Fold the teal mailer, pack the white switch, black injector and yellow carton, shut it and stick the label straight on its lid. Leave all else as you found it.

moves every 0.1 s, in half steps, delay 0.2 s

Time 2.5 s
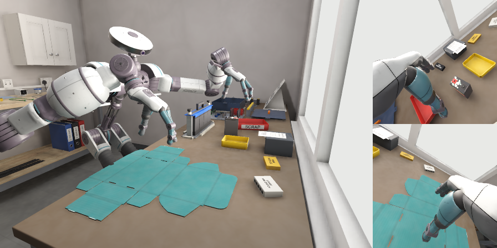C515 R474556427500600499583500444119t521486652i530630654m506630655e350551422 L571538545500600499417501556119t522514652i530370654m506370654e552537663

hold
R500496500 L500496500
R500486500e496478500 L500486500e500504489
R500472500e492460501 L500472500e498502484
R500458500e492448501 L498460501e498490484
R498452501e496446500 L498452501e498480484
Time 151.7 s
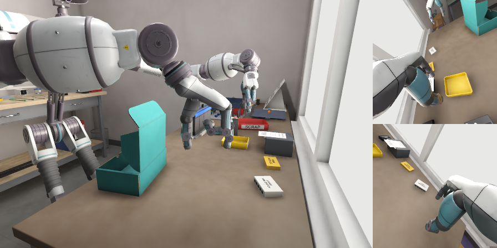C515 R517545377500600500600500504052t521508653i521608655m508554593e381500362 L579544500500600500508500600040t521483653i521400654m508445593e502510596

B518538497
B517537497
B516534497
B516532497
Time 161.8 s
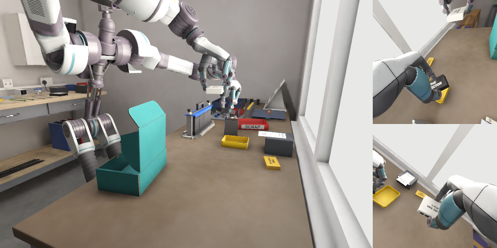C515 R526514445501600500596499473033t521521653i522593655m509555579e409424391 L549545501479597489456501590020t521470653i523414655m509444578e523506641

R454432560499510503500e489484506
R460440553501508502500e491480510 L502500499
R472456538501506502500 Lt502493499
R486476520
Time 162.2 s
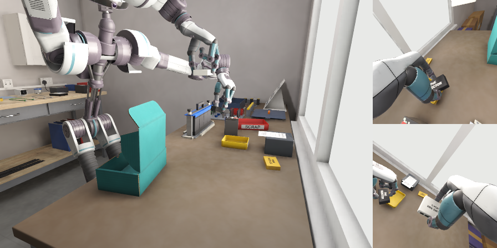C515 R515498459501600500594499465033t521521653i522593655m509555579e405415395 L543544500477597488453500588020t521470653i523414655m509444578e522506642

hold
hold
hold
hold
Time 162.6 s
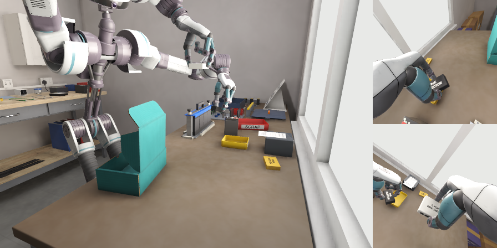C515 R513496461500600500593500464033t521521653i522593655m509555579e404412396 L543544500477597488453500588020t522470653i523414655m509444578e522506642

hold
B499498500
R500498500 B498494501
B497490501
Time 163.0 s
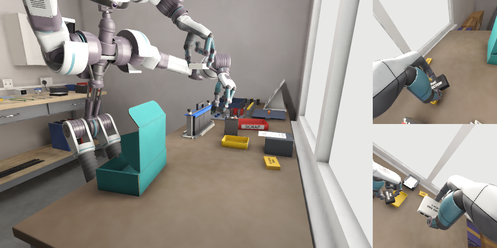C515 R513496461500600500593500464033t521521653i522593655m509555579e404412396 L543544500477596488453500588020t522470653i523414655m509444578e522506642

B495486502
B494483502
B492479503
B491476504
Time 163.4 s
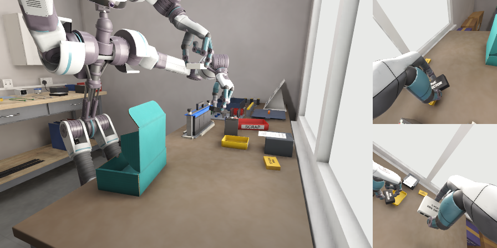C515 R509496458500600500594500465033t521521653i522593655m509555579e400412393 L539544498477596488452500588020t522470653i523414655m509444578e517506639

B490472505
B490470505
B489467505
B487465505
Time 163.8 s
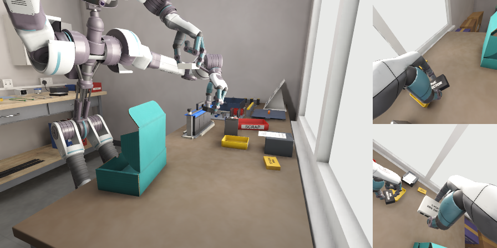C515 R502495455500600500594500466033t521521653i522593655m509555579e395412389 L531544494477596487452500587020t522470653i523414655m509444578e509506636

B486462505
Lt500493498 B486461505
B486460506
B486459506
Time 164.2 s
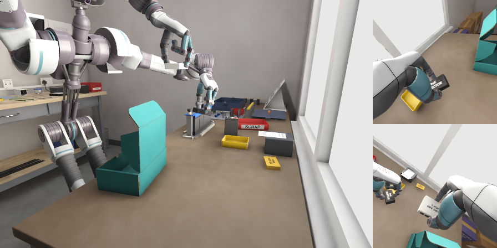C515 R490496448500600500594500467033t521521653i522593655m509555579e384412380 L519544487477596487450500587020t522470653i523414655m509444578e495506629

B486459506
B486459506
B486459506
B486460506
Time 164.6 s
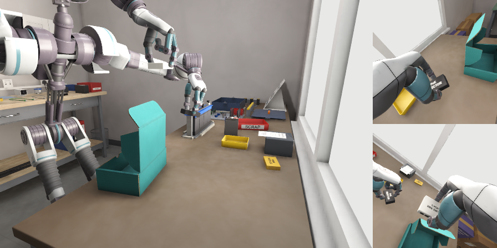C515 R475495438500600500595500469033t521521653i522593655m509555579e370412368 L504544478477597487449500586020t522470653i523414655m509444578e475506619

B486461506
B486463505
B487465505
B489468505
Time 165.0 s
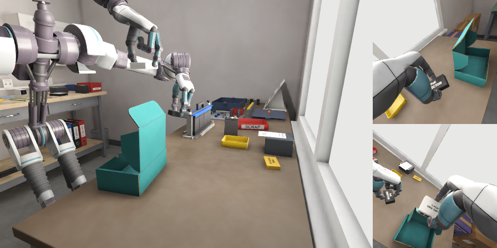C515 R464495431500600500595500470033t521521653i522593655m509555579e361412360 L492544472478597486447500585020t522470653i523414655m509444578e464506613

B490470505
B491473504
B491476503
B493480503
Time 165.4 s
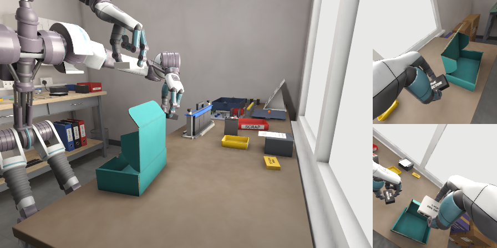C515 R454495424500600500596500472033t521521653i522593655m509555579e352412352 L481544466478597486446500584020t522470653i523414655m509444578e451506606

B494483502
B495487502
B497491501
B498495501
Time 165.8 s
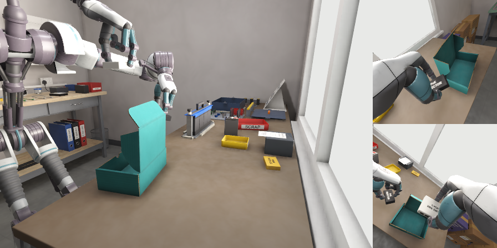C515 R448495420500600500596500472033t521521653i522593655m509555579e346412347 L475544461478597486446500584020t522470653i523414655m509444578e442506602

hold
hold
hold
hold
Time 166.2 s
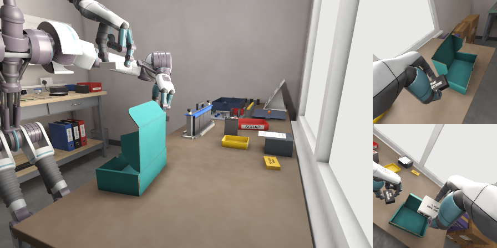C515 R447495419500600500596500472033t521521653i522593655m509555579e344412345 L473544461478597486445500584020t522470653i523414655m509444578e440506600

hold
hold
R494546502
R491592505e529534491
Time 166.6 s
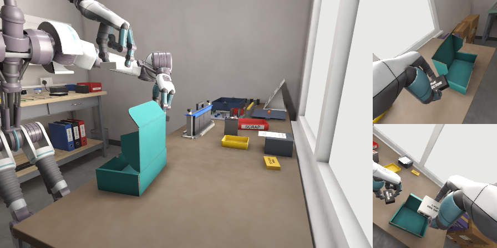C515 R447495419500600500596500472033t521521653i522593655m509555579e344412345 L473544461478597486445500584020t522470653i523414655m509444578e440506600

R488622507e541548491
R491618505e542550493
R491618505e544556492
R495616504e547564493
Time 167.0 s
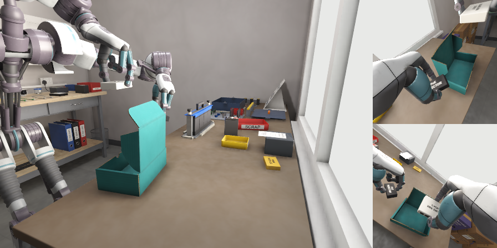C515 R445516421500600500596500473033t521521653i522593655m509555579e351421343 L473544461478597486445500584020t522470653i523414655m509444578e440506600

R499614503e547568495
R504616500e548574497
R510614498e544574496
R512608498e540572498
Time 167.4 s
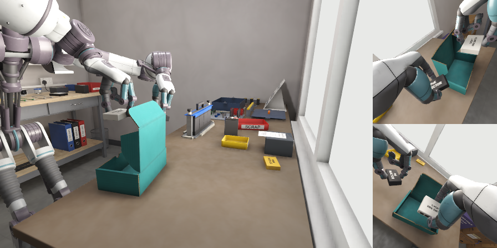C515 R445540421500600500596500472033t521521653i522593655m509555579e361435342 L473544461478597486445500584020t522470653i523414655m509444578e440506600

R514594497e536566499
R512578498e525556499
R504550499
R502514499
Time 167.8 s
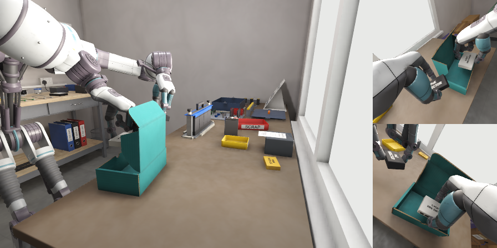C515 R447560421499600500596501472033t521521653i522593655m509555579e368449342 L473544461478596486445500584020t522470653i523414655m509444578e440506600

R498502501
hold
hold
hold
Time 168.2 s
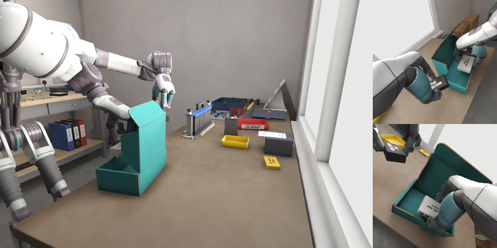C515 R447562421500600500596500472033t521521653i522593655m509555579e369450342 L473544461478597486445500584020t522470653i523414655m509444578e440505600

R525524493500498500500
R546552487e522536507
R544572487e527548509
R527570492e522550507
R512560498e517546506 Lt500493499i501508498
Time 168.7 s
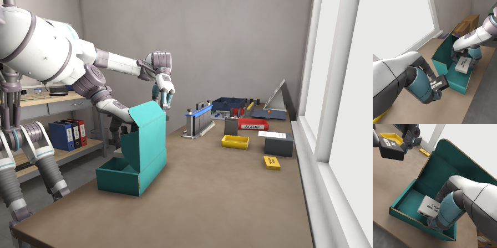C515 R452567419500600500596500473033t521521653i522593655m509555579e371454343 L473544461478597486445500584020t522470653i523414655m509444578e440505600

R502550499e512542504
R498540501e506534500
R497538499t500506499i501494499m500501500e504530499
R500524500t500502500i500498500m500501500
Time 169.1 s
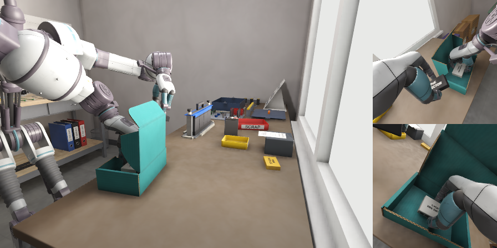C515 R455581418500600500596500473033t521521653i522593655m509555579e375465345 L473544461478597486445500584021t522471653i523415654m509444578e440506600

Rt500499500i500501500m500499500
Rm500499500
Rt500499500i500501500
Ri500501500
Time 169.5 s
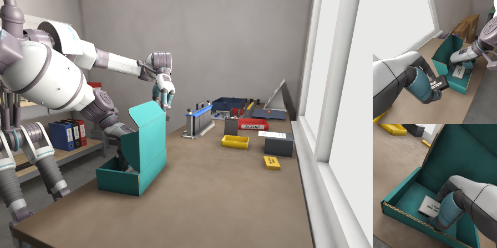C515 R456585418500600500596500473034t521520653i522593655m509556579e376467345 L473544461478597486445500584021t522471653i523415654m509444578e440506600

Rt500497500i500503500
Rt500497500i500504500
Ri500504500m500500503
Rt501500500m500500507
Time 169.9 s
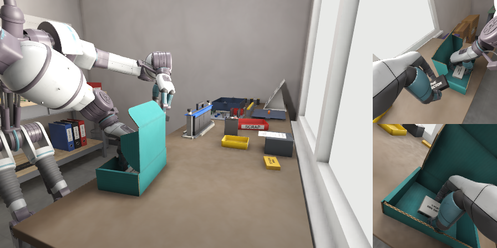C515 R455585418500600500596500473037t521518653i521596655m509555579e376467345 L473544461478597486445500584021t522471653i523415654m509444578e440506600

Rm500498509
Rm499499509
Rm499500507
hold
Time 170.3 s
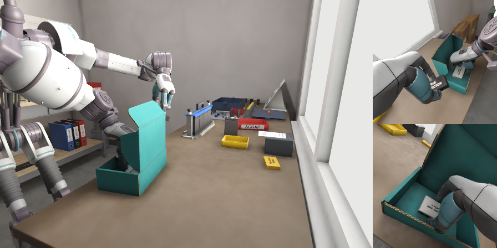C515 R455585418500600500596500473039t522517653i521599655m509553587e376467345 L473544461478597486445500584021t522471653i523415654m509444578e440506600

Rm500501502
R500496500
R498474501
R496450500e490462497
R494436500e485448495
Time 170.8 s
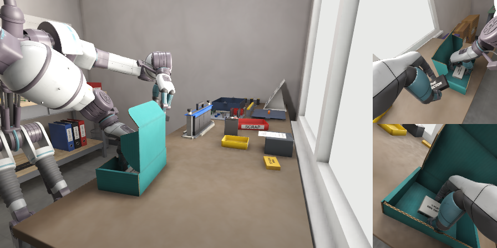C515 R455584418500600500596500473039t522517653i521599655m508554592e375466345 L473544461478597486445500584021t522471653i523415654m509444578e440506600

R490434502t500502500i500498500e483446496
R472426504t499505500i500495500e472442487
R449424500e457440478
R428438478504492500500t500501500i500499500e425454454
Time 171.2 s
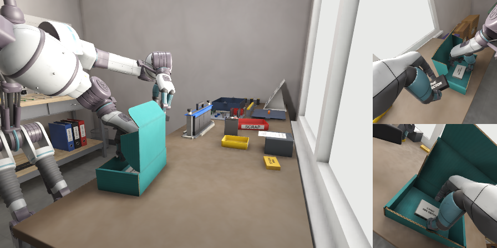C515 R454573418500600500596500473039t522517653i521599655m508554592e373458344 L473544461478597486445500584021t522471653i523415654m509444578e440506600

R420456451511484500500t500504500i500496500m500500499e388468429
R418476430513478501500t500500501i500498500m500500501e364486419 Le500500500
R425484419513478501500t500501500m500500501e358490425
R439492407515478501500e350506431 Le501498497
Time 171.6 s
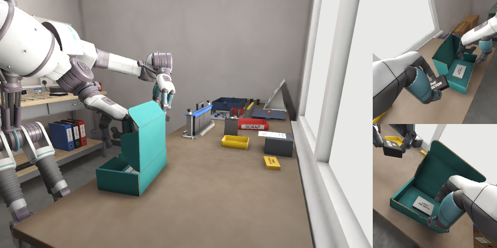C515 R439560414501600504598500480031t521522653i522594655m508554592e351448331 L473544461478596485445500584021t522471653i523415654m509444578e440505600

R462486399515476501500t500501500e345528435 L497502503502498499500
R489488393516476503500e370542451 L471526520504488499500
R513486393515478501500e408526471 L443544535507478495500
R530484399515480499500e442516483 L423554529510470492500
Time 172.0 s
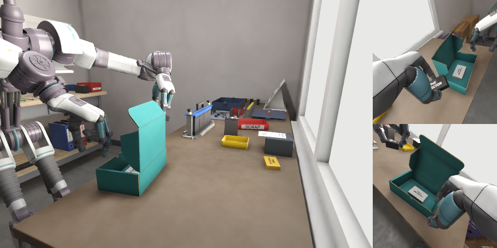C515 R428557396499599513600501497031t521522653i522593655m508554593e322453319 L473545461478597486444500583021t522471653i523415654m509444578e439504602

R536482409513482499500e466528489 L420550509512466491500
R538488419511484500500e479546489 L426538468512466493500
R534492427508486499500 L440520431512468493500
R521496454506490500500 L453508404510470492500e569600365
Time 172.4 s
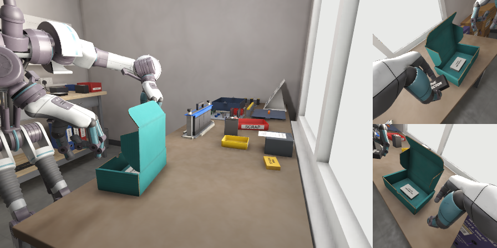C515 R433554377497597523599501511031t521523654i522593655m508554593e313459317 L458555466486598488428498569021t521471653i523415654m509444578e436507604

R507500480 L463506396510470492500e584570342
L475504394512470491500e582556326
R499498503 L487506394512472491500e562562318
L496510394511474494500e541560326
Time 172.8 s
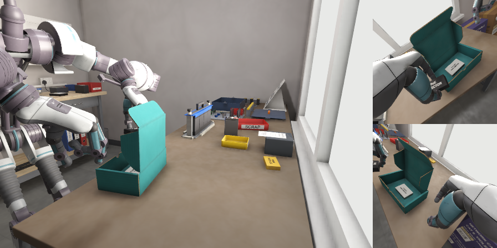C515 R437553368495596526599500516031t521523654i522593655m508554593e312463316 L449557447493599492414498551021t521471653i523415654m509444578e450524575

L504514398511474494500e529548339
L506514408509476495500e519534358
L504510421508480493500
L503506452
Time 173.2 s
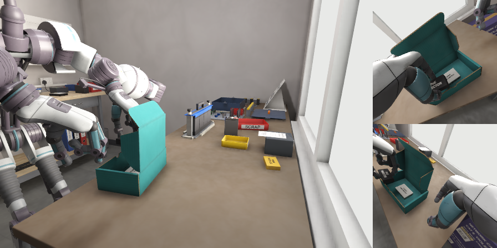C515 R437553369495597526599500516031t521523654i522593655m508554593e312463316 L448559430497600497407498536021t521471653i523415654m509444578e456532550

L501500480
hold
hold
hold
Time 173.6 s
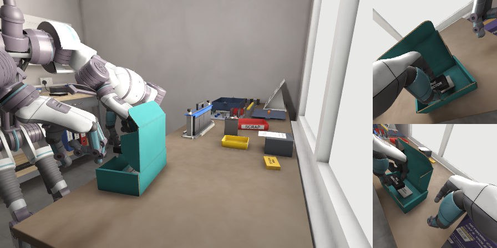C515 R437553369496597526599500516031t521523654i522593655m508554593e312463316 L449561419500600500404500527021t521471653i523415654m509444578e457535533

hold
R499502498
hold
R500502500 L500500500500498500500
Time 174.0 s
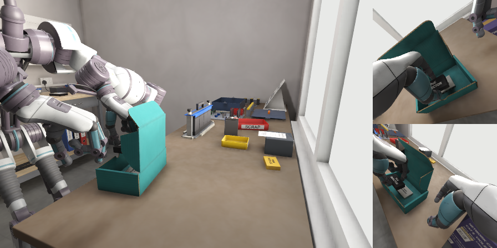C515 R437553369496597526599500516031t521523654i522593655m508554593e312463316 L449561419500600500404500527021t521471653i523415654m509444578e457535533

hold
hold
hold
L528526494500502500500
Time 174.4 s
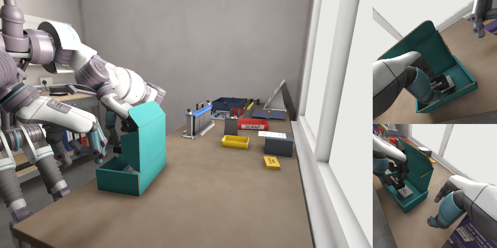C515 R437553369496597526599500516031t521523654i522593655m508554593e312463316 L449561419500600500404500527021t521471653i523415654m509444578e457536533

L551554489
L548568490
L526560495e490514514
L507552497e492512512
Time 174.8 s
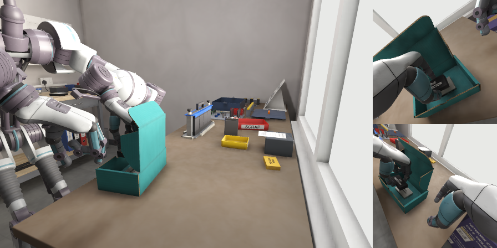C515 R437553369496597526599500516031t521523654i522593655m508554593e312463316 L454566418500600500404500527021t521471653i523415654m509444578e456536535

L502544499t501494499i500505499
L497526499t500498500i500502500
L500512500t500501500i500499500
L500500500
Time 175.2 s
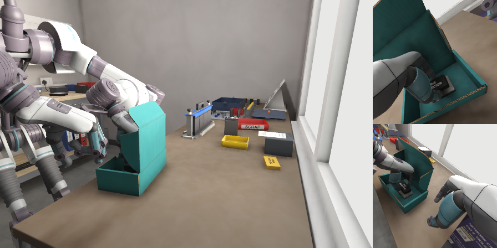C515 R437553369496597526599500516031t521523654i522593655m508554593e312463316 L457577417500600500404500527021t522471653i523415654m509444578e454539537

Lt500501500i500499500
Lt500501500
L500500500t500503500i500497500
hold
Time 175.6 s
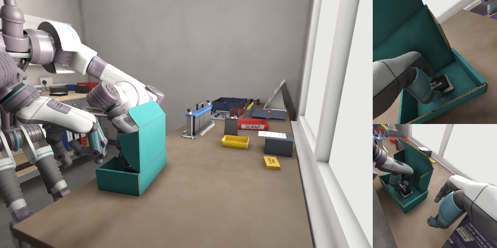C515 R437553369496597526599500516031t521523654i522593655m508554593e312463316 L457578417500600500404500527024t521473653i522413655m509444578e454540537

Lm500501503
Li499498500m500501508
Lm500502509
Lm500501509
Lm500500507
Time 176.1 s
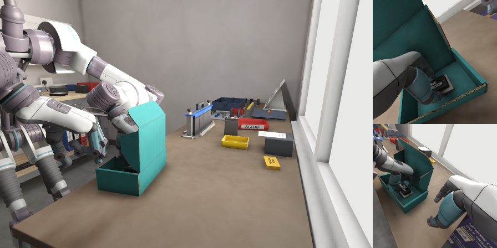C515 R437553369496597526599500516031t521523654i522593655m508554593e312463316 L457578417500600500404500527027t521475653i522410655m509446584e454540537

Lm500500503
Lm500499502
L500494500
L496468501
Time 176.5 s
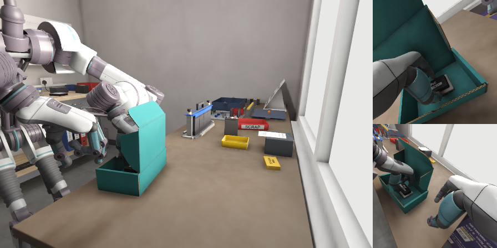C515 R437553369496597526599500516031t521523654i522593655m508554593e312463316 L457578417500600500404500527027t521475653i522409655m509446591e454540537

L488438502t500502500i500498500m500500501
L471416509t500505500i499495500e518472487
L457408516t500508500i500492500e520470484
L459402528t500510500i500490500e518468491
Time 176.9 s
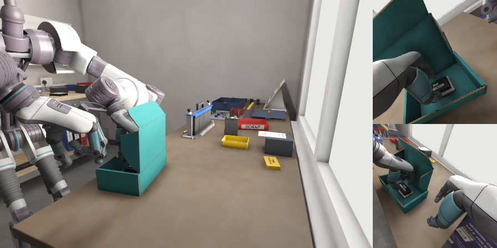C515 R437553369496597526599500516031t521523654i522593655m508554593e312463316 L455570417500600500404500527029t521476653i522408655m509446592e455537536

L472402538t500508500i500492500e526446505
L487414561e536408540
L493436582e537382576
L496464602501498502500e518398604
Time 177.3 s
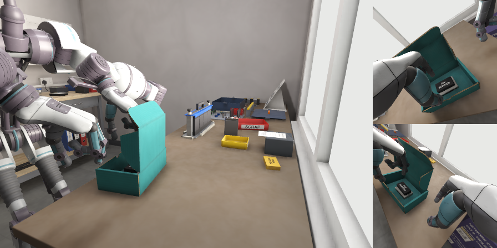C515 R437553368496596526599500516031t521523654i522593655m508554593e312463316 L448551424501600499404501528044t521487653i521397655m509446593e461526538

L499482610e492434621
L509496614e470460631
L525500610e457462634
L542502604501498502500e449456637
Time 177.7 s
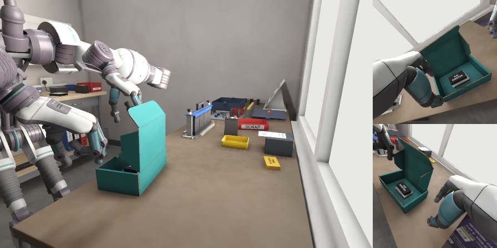C515 R437553369496596526599500516031t521523654i522593655m508554593e312463316 L448544444501600499404501527046t521488653i521396655m509446593e461511561

L556500592e446452628
L577500569e453456597
L596500545e464474563
L607502517501498502500e484490525
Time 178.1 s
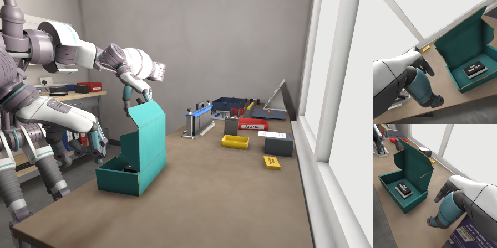C515 R437553369496597526599500516031t521523654i522593655m508554593e312463316 L456544462500600499403500526046t521488653i521396655m509446593e453504582

L611500499500498500500e498502501
L612502485e510506481
L613502481e515508473
L611500477e520506467
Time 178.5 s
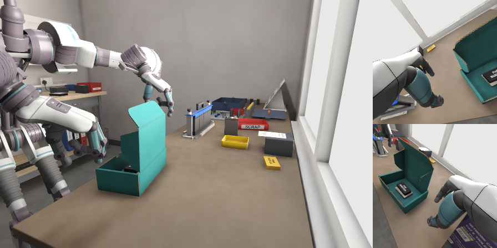C515 R437553369496597526599500516031t521523654i522593655m508554593e312463316 L479544467499600500403499526046t521488653i521396655m509446593e450501589

L609500478499498498500e522508462
L609500478e523508459
L609502478e524510455
L609502476e525508452
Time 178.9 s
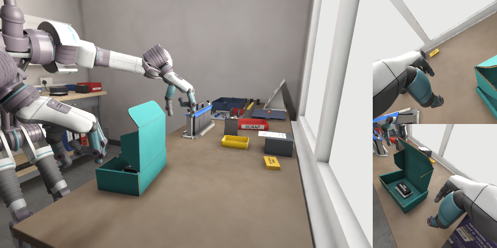C515 R437553369496597526599500516031t521523654i522593655m508554593e312463316 L502544463499600500403499525046t521488653i521396655m509446593e454502582

L610500475e525506448
L611500477e526506443
L611500477499498498500e525504441
L609502476e525504437
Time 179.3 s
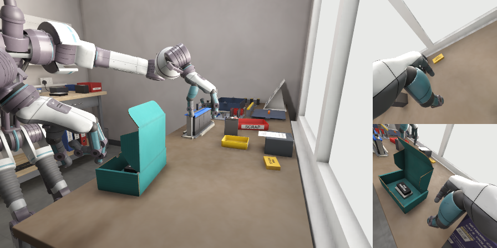C515 R437553369496597526599500516031t521523654i522593655m508554593e312463316 L524544458499600500403499525046t521488653i521396655m509446593e459503571

L609502476e526502433
L609502476500498496500e524500429
L610502475e524498422
L609512476e523498419
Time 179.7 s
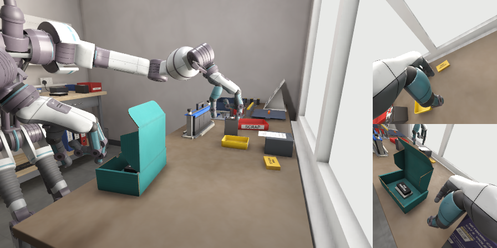C515 R437553369496597526599500516031t521523654i522593655m508554593e312463316 L547544454498600500403498524046t521488653i521396655m509446593e464504557

L607522477
L598540478
L588556477
L570578482
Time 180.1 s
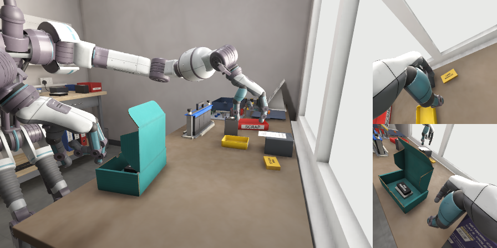C515 R437553369496597526599500516031t521523654i522593655m508554593e312463316 L569547449498600500403499523046t521488653i521396655m509446593e468503540

L554586486500498496500
L543584488
L533570490
L519542493
